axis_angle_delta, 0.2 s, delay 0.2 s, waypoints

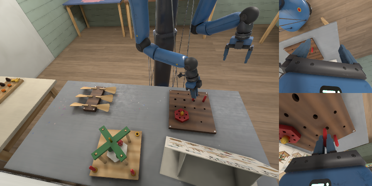R 386 45 63, 27 22 -94, -64 77 0, 13. L 310 287 233, 19 6 -98, 73 66 18, 94. Base. Camera 845 -347 721, -65 6 -76, 19 98 -8

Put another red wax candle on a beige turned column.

right position: 1.3 -8.1 1.4; rotation: -0.52 0.78 0.35 0.5; gripper: 0.0
left position: 0.0 0.0 0.0
base: 0.0 0.0 0.0
